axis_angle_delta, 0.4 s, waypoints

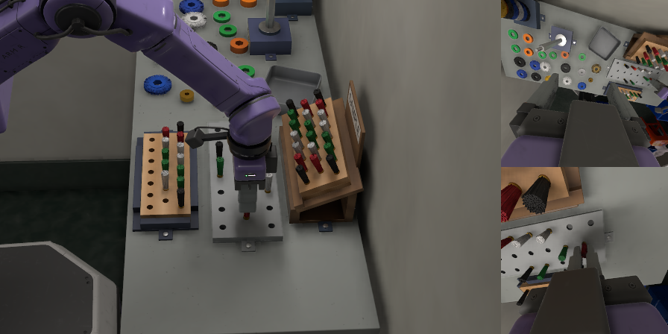R 519 -256 56, 0 -1 -100, -6 -100 1, 12. L 604 159 338, 0 0 -100, 0 -100 0, 94. Base. Camera 377 -1230 1082, 11 71 -69, 99 -12 3

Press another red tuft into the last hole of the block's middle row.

right position: -8.8 2.5 7.1; gripper: 0.0
left position: 0.0 0.0 0.0
base: 0.0 0.0 0.0
